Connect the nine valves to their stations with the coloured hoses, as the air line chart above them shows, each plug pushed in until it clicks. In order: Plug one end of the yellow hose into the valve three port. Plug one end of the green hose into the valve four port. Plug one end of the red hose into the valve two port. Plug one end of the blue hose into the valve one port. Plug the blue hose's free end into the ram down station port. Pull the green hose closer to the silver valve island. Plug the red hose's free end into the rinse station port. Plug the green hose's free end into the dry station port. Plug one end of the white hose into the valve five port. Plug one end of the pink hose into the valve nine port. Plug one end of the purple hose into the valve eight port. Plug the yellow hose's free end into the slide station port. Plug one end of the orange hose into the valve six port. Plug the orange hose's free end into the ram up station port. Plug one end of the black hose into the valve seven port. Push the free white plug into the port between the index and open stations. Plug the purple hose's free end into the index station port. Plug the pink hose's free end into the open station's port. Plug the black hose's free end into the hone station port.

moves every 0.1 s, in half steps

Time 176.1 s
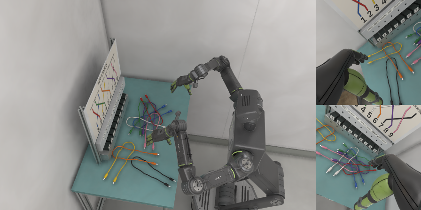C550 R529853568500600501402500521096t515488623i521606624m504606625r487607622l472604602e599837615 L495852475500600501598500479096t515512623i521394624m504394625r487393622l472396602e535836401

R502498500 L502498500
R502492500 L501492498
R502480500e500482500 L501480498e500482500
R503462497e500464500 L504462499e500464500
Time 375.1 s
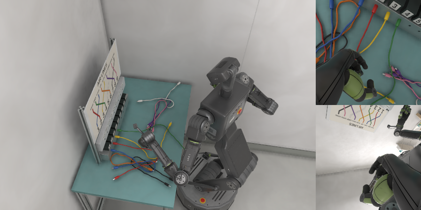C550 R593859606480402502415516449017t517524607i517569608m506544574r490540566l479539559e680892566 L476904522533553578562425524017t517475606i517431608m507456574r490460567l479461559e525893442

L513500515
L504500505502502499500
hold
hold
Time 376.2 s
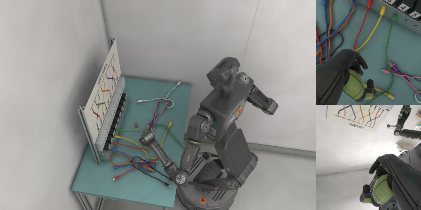C550 R593859606480402502415516449017t517524607i517569608m506544574r490540566l479539559e680892566 L477904523536551578562424521017t517475606i517431608m507456574r490460567l479461559e525894442

B500499503
B501498513
B502495528
B503492542
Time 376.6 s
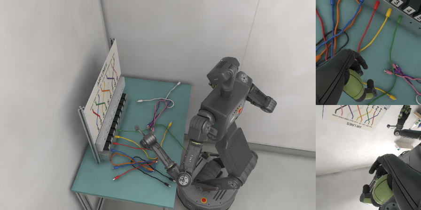C550 R589859607480402501418516444017t517524607i517569608m506544574r490540566l479539559e679892571 L478904518531551580561424524017t517475606i517431608m507456574r490460567l479461559e529894440

B504490553
B504488562
B505487569
B505486573
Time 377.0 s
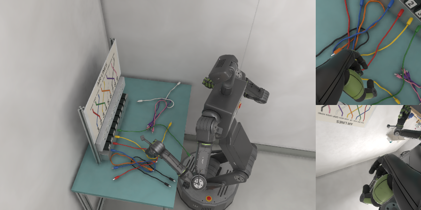C550 R578859610480402498429516432017t517524607i517569608m506544574r490540566l479539559e672892591 L483904504518551584556424534017t517475606i517431608m507456574r490460567l479461559e547894435

B505486573
B505487569
B505488562
B504490554
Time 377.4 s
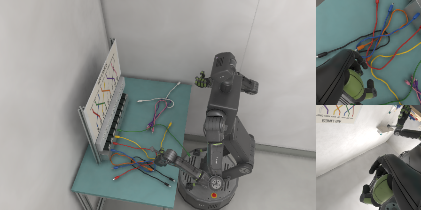C550 R562859611481402493446516417017t517524607i517569608m506544574r490540566l479539559e659892612 L494904486498551586547424546017t517475606i517431608m507456574r490460567l479461559e570894434

B503492543
B502494530
B501497515
hold
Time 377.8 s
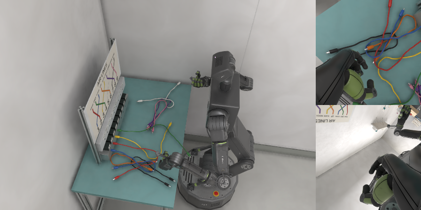C550 R556859611482402492453516413017t517524607i517569608m506544574r490540566l479539559e651892620 L499904481491551585543424550017t517475606i517431608m507456574r490460567l479461559e580894435

hold
hold
hold
hold
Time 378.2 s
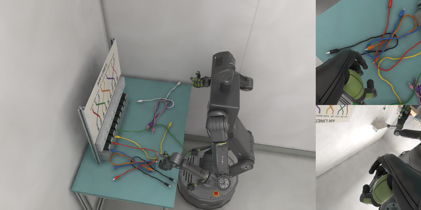C550 R556859610482402492453516413017t517524607i517569608m506544574r490540566l479539559e652892620 L498904480492551586543424549017t517475606i517431608m507456574r490460567l479461559e580894434

L482500503498496502500
L464504502497490505500
L447506501497486505500
L436506503495484505500
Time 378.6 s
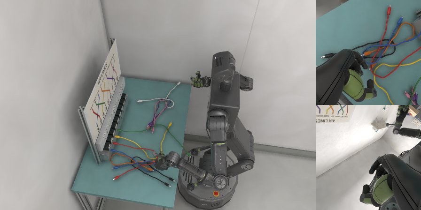C550 R557859610482402492453516413017t517524607i517569608m506544574r490540566l479539559e652892620 L492905481485552584542426553017t517475606i517431608m507456574r490460567l479461559e576894435

L419508504493480507500
L407508502492476510500
L397510502489472508500
L389512503487468506500
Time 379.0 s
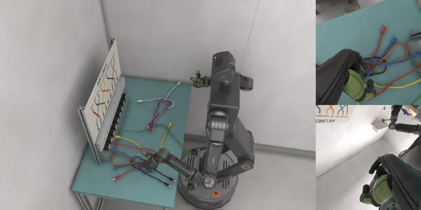C550 R556859610482402492453516413017t517524607i517569608m506544574r490540566l479539559e652892620 L468908481466557575534433566017t517475606i517431608m507456574r490460567l479461559e562895437

L383514504487464504500
L383516504486462500500
L389522503483462497500
L395528504479462494500
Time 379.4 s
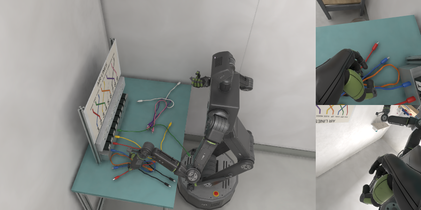C550 R556859610482402492453516413017t517524607i517569608m506544574r490540566l479539559e652892620 L446912481451563560517439578017t517475606i517431608m507456574r490460567l479461559e541896448

L416536505478466488500
L440542505477470486500
L460542503477476486500
L474538503479482487500
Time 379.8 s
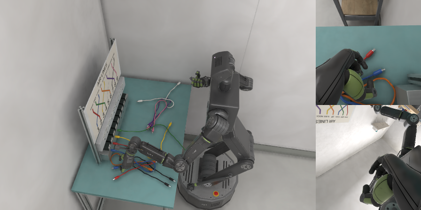C550 R556859611482402492453516413017t517524607i517569608m506544574r490540566l479539559e652892620 L431921480447576537493453588017t517475606i517431608m507456574r490460567l479461559e525893462

L482532503484486489500
L488524502486490492500
L496512501
L500502500
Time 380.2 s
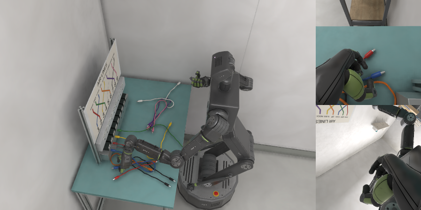C550 R556859611482402492453516413017t517524607i517569608m506544574r490540566l479539559e652892620 L428927480450583525484462591017t517475606i517431608m507456574r490460567l479461559e520891469

hold
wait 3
L502498500
L504498499
hold
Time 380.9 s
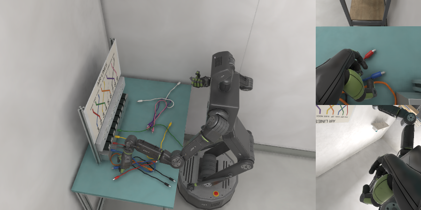C550 R556859611482402492453516413017t517524607i517569608m506544574r490540566l479539559e652892620 L428927480449582526484462591017t517475606i517431608m507456574r490460567l479461559e520891468

hold
hold
L500502502485498497500
L497506505473498495500
L494510511464498494500
